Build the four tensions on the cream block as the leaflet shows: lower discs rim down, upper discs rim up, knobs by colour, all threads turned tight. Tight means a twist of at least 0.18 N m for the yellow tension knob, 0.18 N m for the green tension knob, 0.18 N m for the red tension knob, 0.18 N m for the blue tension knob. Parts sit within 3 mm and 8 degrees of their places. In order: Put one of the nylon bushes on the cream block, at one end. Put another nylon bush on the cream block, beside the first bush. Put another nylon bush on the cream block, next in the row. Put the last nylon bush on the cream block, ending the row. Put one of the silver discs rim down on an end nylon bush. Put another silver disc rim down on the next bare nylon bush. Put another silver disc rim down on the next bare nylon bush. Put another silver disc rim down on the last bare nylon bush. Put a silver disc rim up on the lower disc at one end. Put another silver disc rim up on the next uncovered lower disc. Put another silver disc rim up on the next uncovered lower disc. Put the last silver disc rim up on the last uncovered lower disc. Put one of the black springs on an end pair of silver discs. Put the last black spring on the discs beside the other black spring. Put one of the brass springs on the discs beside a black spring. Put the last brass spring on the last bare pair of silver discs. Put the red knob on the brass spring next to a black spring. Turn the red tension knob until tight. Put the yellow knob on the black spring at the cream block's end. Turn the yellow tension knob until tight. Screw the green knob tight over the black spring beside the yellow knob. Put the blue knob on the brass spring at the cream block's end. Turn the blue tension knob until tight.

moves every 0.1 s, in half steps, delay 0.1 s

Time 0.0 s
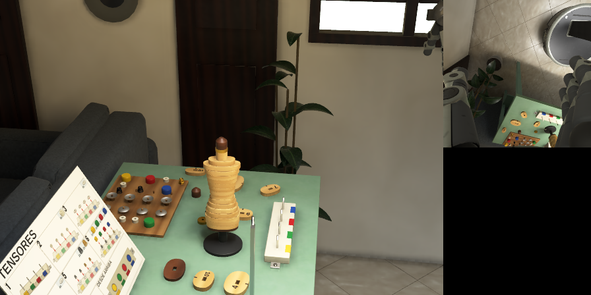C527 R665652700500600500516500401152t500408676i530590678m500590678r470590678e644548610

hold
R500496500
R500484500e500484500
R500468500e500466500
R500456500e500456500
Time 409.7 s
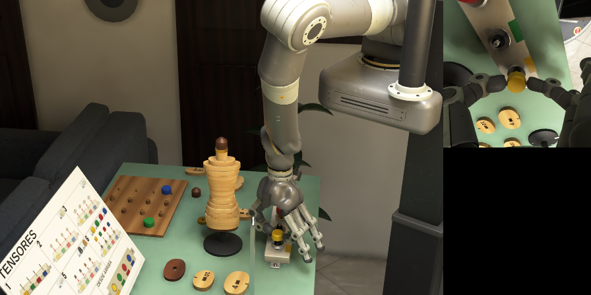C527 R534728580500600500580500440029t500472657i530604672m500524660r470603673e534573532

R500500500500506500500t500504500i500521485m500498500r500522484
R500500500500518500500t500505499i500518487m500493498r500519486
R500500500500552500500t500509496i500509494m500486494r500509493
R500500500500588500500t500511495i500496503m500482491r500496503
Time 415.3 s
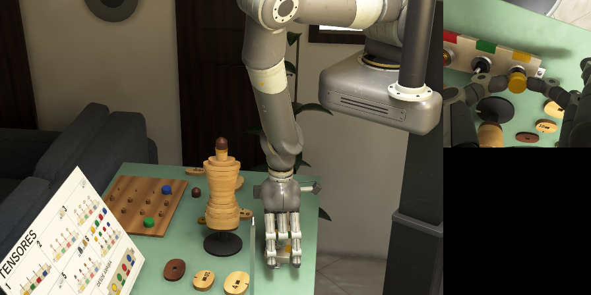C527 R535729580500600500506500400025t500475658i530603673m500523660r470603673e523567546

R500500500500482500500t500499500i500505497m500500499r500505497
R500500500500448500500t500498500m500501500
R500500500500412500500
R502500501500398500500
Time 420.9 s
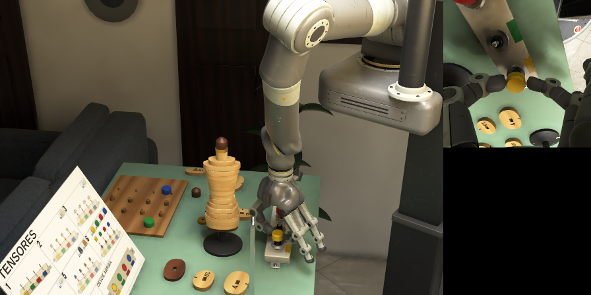C527 R535729580500600500578500437028t500472658i530613666m500524660r470614666e535574531

R500500500500588500500t500509496i500494504m500487494r500492505
R500500500500602500500i500492506r500492506
R502500501500598500500i500492506m500489495r500492506
R502498501500560500500t500507498i500492505m500490496r500492505e477488534
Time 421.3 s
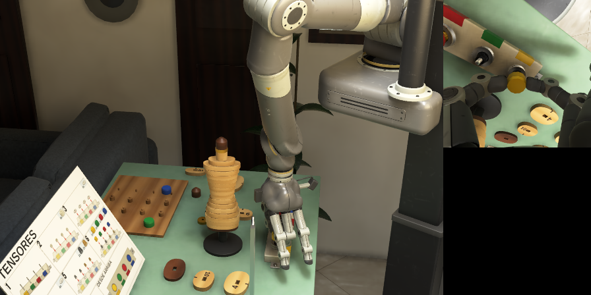C527 R534729580499600500523500403024t500474657i530613665m500522659r470613666e527569541

Rt500506498i500492505m500491496r500492505
Rt500505498i500492505m500492497r500492505
R500500500500500500500t500504498i500492505m500493497r500492505
Ri500492504m500495498r500492504
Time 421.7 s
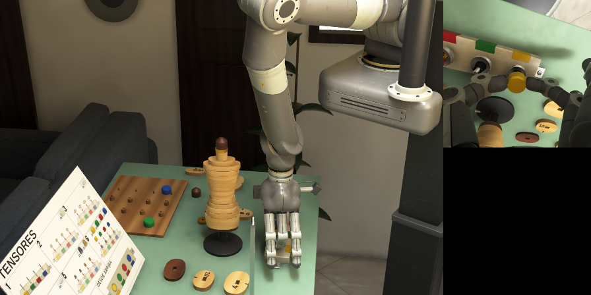C527 R534729580500600500506500400024t500474658i530605671m500522660r470604671e524568545

Rt500503499i500492504r500492504
R502498501500498500500t500502499i500497502m500497499r500497502
R502500501500494500500t500501500i500502499m500499500r500502499
R500500500500482500500t500499500i500505498m500501500r500505498
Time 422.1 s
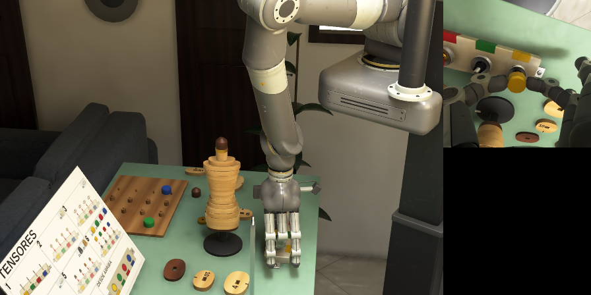C527 R534729580500600500506500400025t500474658i530598675m500523660r470597675e524568545

R500500500500446500500t500498500m500502500
R500500500500412500500t500498500
R500500500500398500500e552528434
R500500500500402500500t500499500
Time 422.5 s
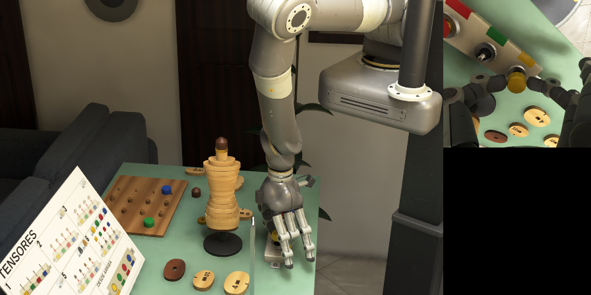C527 R534729580500600500553500415029t500472658i530602673m500524660r470602673e528570539

R500500500500440500500
hold
R500500500
Ri500502498m500501500r500502498
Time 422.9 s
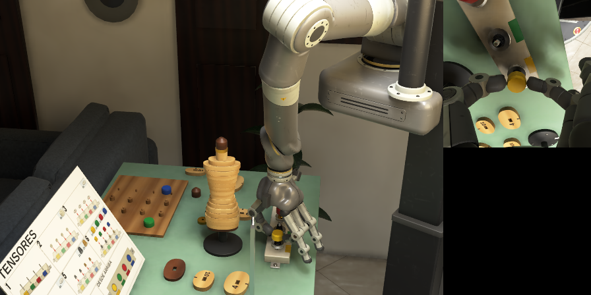C527 R534729580500600500580500440029t500472658i530602673m500525660r470602673e535574531

Rt500504500i500522484m500497500r500523484
R502500501500506500500t500504499i500521486m500495498r500521485
R502500501500518500500t500508497i500511493m500489495r500511492
R502500501500552500500t500509496i500493505m500487493r500494505
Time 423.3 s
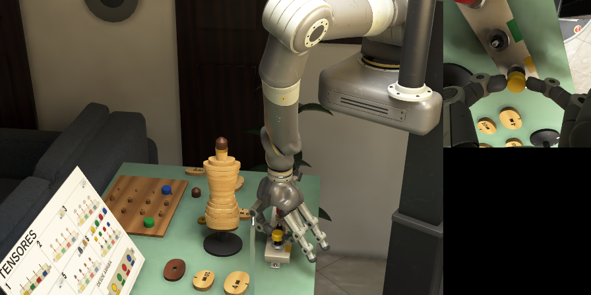C527 R535729580500600500578500437026t500473658i530621660m500523660r470620661e535574531

R502498501500588500500i500491507m500489494r500492506
R500498500500604500500i500494504m500489495r500492506e456474557
R502498501500598500500i500499500m500490496r500492505
R502496501500558500500t500507497m500491496r500492505
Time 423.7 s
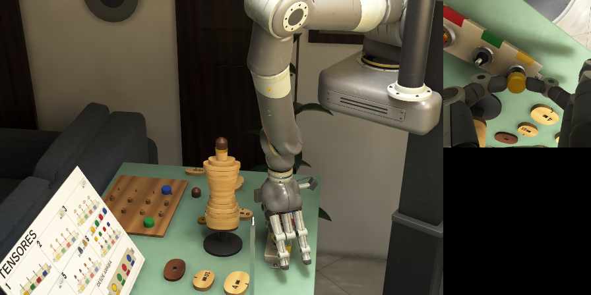C527 R534729580500600500523500403023t500474657i530607671m500521659r470612667e527570540

R502498501500518500500t500506498i500502498m500492497r500492505
R502498501500502500500t500505498m500493497r500492505
Rt500504498m500494497r500492504
Rt500503498i500504497m500496498r500496502
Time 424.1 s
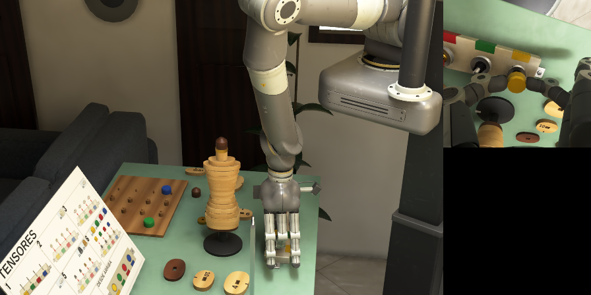C527 R534729580500600500505500400024t500474658i530603674m500522660r470603673e524568544

R502498501500492500500t500501499i500502499m500498499r500502499
R502498501500480500500t500499500i500501499m500500499r500506497
R502500501500446500500t500498500i500502499m500501500
R500500500500412500500t500498500m500502500
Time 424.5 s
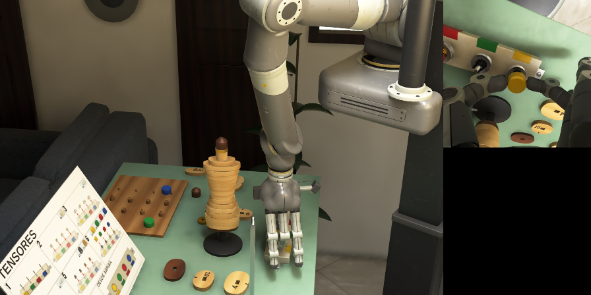C527 R535729580500600500518500402026t500473658i530602674m500523660r470603673e525568544

R500500500500398500500m500501500
R501500498500402500500i500502499m500501500r500503498
R500500500499440502500
hold
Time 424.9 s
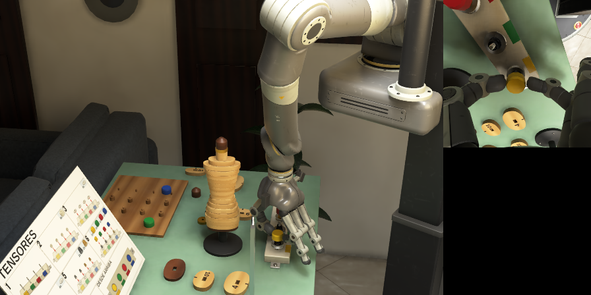C527 R535729580500600500578500438030t500471658i530604673m500525660r470606671e534573532

R500500500500498500500
hold
hold
R500500500500506500500t500504500i500518487m500497500r500517487
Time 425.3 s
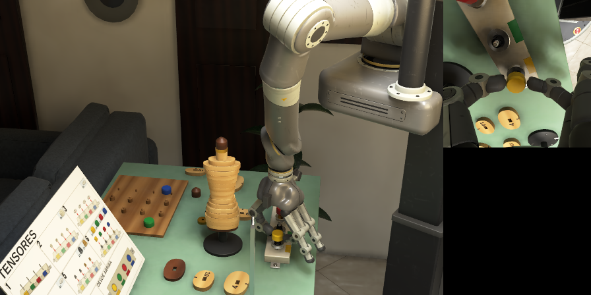C527 R535729580500600500580500440030t500471658i530604673m500525660r470607670e535574530

R498500499500518500500t500504499i500519485m500495498r500516488
R498500499500554500500t500508497i500513490m500489495r500508495e479486522
R500500500500588500500t500510495i500499500m500487493r500492506
R502498501500602500500t500509496i500492506m500488494r500492506
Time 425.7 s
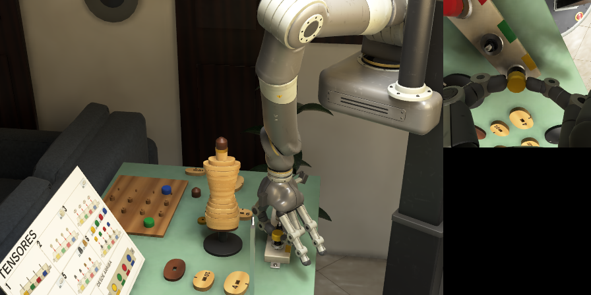C527 R534729580500600500559500419024t500474658i530620661m500522659r470621660e533573533

R502498501500598500500m500488495r500492506
R502498501500560500500t500508497i500492505m500489496r500492505
R502496501500520500500t500507497i500492505m500490496r500492505
R502498501t500506498i500492505m500491497r500492505
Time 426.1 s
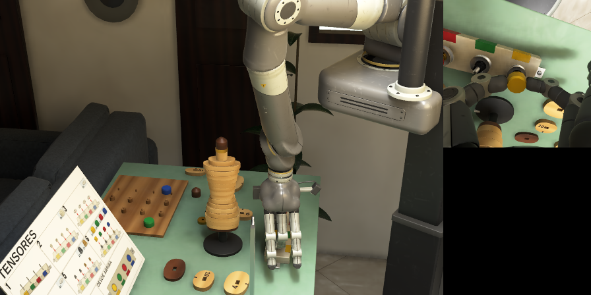C527 R534729580500600500506500400023t500475657i530611668m500522659r470609669e524568544

Rt500505498i500492505m500493497r500492505
Rt500503499i500495503m500495498r500494503
R502498501500492500500t500501499i500501499m500498499r500501500
R502498501500482500500t500499500i500505497m500501500r500505497
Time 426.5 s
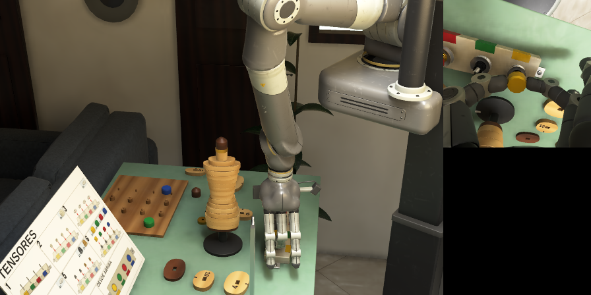C527 R534729580500600500506500400024t500474658i530603672m500522660r470601674e524568545

R502500501500448500500t500498500m500502500
R502500501500412500500t500498500
R498500499500396500500
R499500497500402500500e555530437
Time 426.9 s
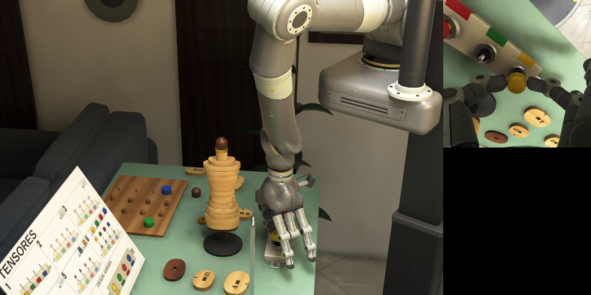C527 R535729580500600500553500415028t500472658i530608670m500524660r470606671e529570538

R500500500499440502500
hold
R500500500
hold
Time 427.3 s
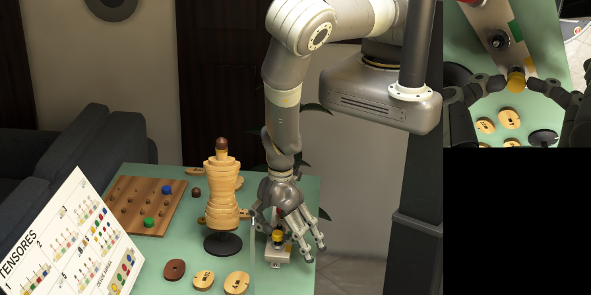C527 R535729580500600500580500440029t500472658i530608670m500524660r470606671e536575530

Rt500502500i500517487r500518486
R500500500500506500500t500505499i500515489m500495499r500516488
R500500500500518500500t500509497i500507495m500489496r500508494
R500500500500552500500t500512495i500493505m500484492r500493505
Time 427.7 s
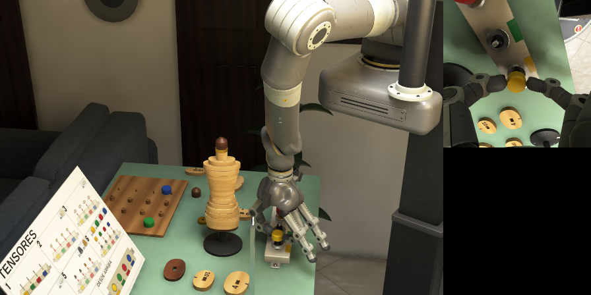C527 R534729580500600500578500437026t500473658i530621660m500523660r470620661e536575530

R500498500500588500500t500510495i500492506m500486493r500492506
R500498500500604500500t500510496i500492506m500487494r500492506
R500498500500598500500t500508497i500492505m500489495r500492505
R502498501500558500500t500507497i500492505m500490496r500492505e474484537
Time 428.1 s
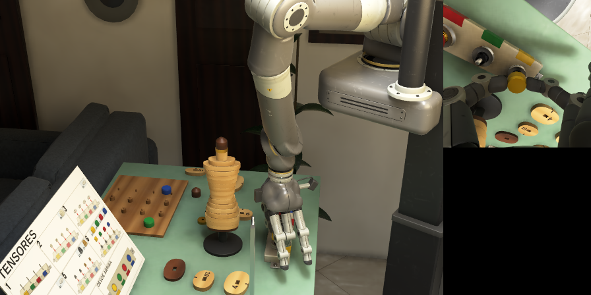C527 R534729580499600500522500403023t500475658i530612667m500522659r470612667e527570540

R502498501499518497500t500506498i500492505m500492497r500492505e491494512
Rt500505498i500492505m500493497r500492505
Rt500504498i500492504m500494497r500492504
Rt500503498i500495503m500496498r500495503
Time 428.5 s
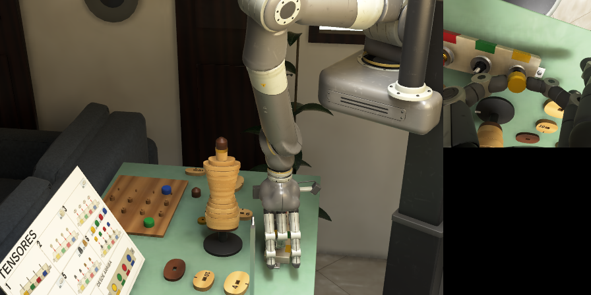C527 R534729580500600500506500400024t500475658i530603673m500522660r470602673e524568544

R501500498500494500500t500501500i500501499m500498500r500501499
R500500500499482502500t500499500i500506497m500501500r500505497
R500498500499448502500t500498500i500505497m500502500r500505497
R500500500502412501500t500498500
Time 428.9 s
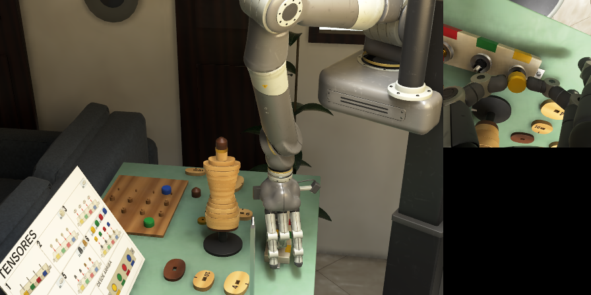C527 R534729580500600500518500402026t500474658i530603672m500524660r470602673e525568543

R501500498502396501500
R501500498500402500500
R500500500500440500500t500499500
R499500502
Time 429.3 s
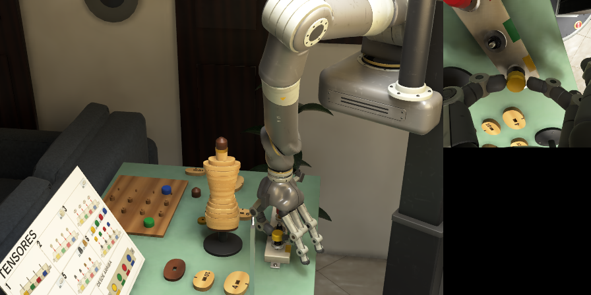C527 R535729580500600500578500438029t500472658i530604671m500525660r470604672e535574531

hold
Ri500502499m500501500r500502499
Rt500504500i500520486m500498500r500521485
R502500501500506500500t500504498i500518487m500495498r500519487
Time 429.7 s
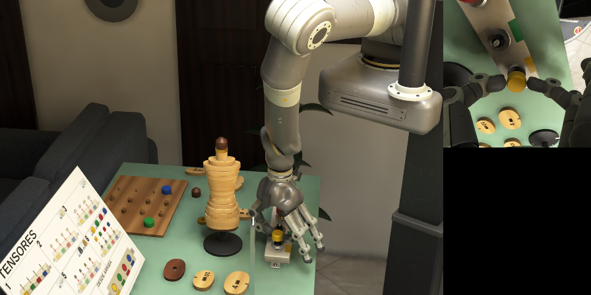C527 R534729580500600500580500440030t500471658i530605671m500525660r470605671e536574530

R502500501500518500500t500504500i500516488m500497500r500517488
R502500501500552500500t500503498i500504497m500495498r500504497
R500500500500588500500t500507497i500495504m500490496r500495504
R500500500500602500500t500509495m500487493r500491507e454474558
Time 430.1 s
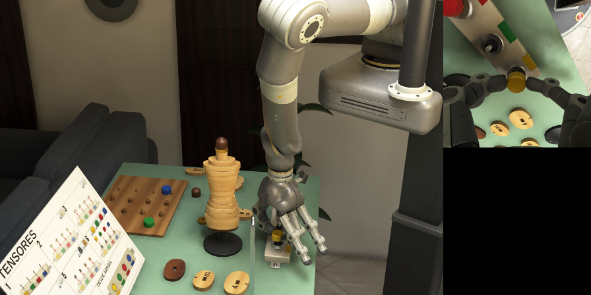C527 R535729580500600500559500419025t500473658i530624658m500522660r470623659e533573533

R502500501500598500500t500508496i500492506m500488494r500492507
R502498501500560500500t500508497i500492506m500489495r500495504
Rt500507498i500492505m500490496r500497502
R502498501500502500500t500506498i500492505m500491497r500497502
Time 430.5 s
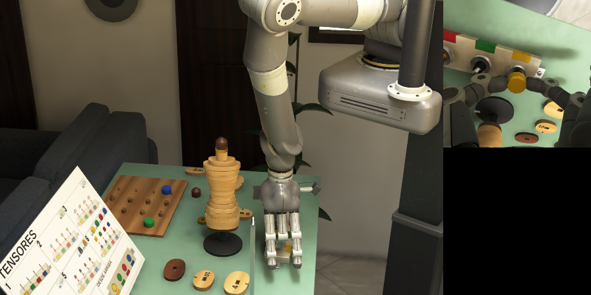C527 R534729580500600500506500400023t500475657i530614666m500522659r470612668e525568544

Rt500505498i500492505m500492497r500497502
Rt500504498i500492505m500493497r500497502
R502498501498498499500t500503499i500495503m500495498
R502498501500494500500t500501500i500501499m500498500r500500499
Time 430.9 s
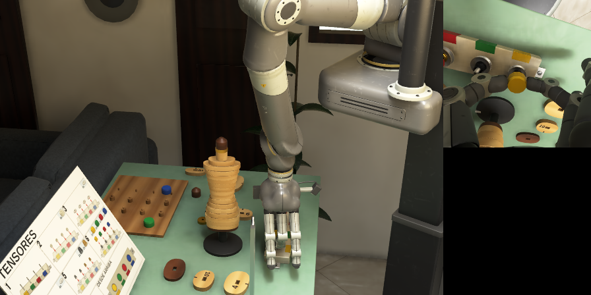C527 R534729580500600500506500400024t500475658i530604672m500522660r470608670e524568544

R502500501500482500500t500499500i500505497m500501500r500502499
R502500501500446500500t500498500m500502500
R500500500500412500500
R498500499499398502500e555530430
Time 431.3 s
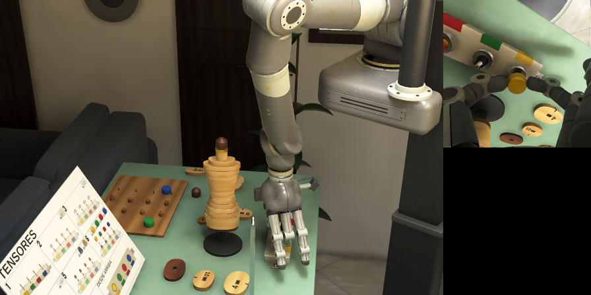C527 R535729580500600500535500406028t500473658i530607670m500524660r470610669e526569541

R498500499499402502500t500499499
R500500500500440500500
R500500500
hold
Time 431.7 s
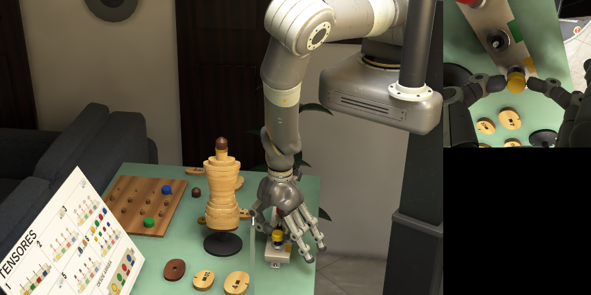C527 R535729580500600500580500440029t500472657i530608669m500525660r470608670e536575530

hold
R501500498502506501500t500504501i500517488m500498500r500516487
R500500500500518500500t500503500i500515489m500495498r500515488
R500498500500552500500t500507498i500507495m500489495r500510492
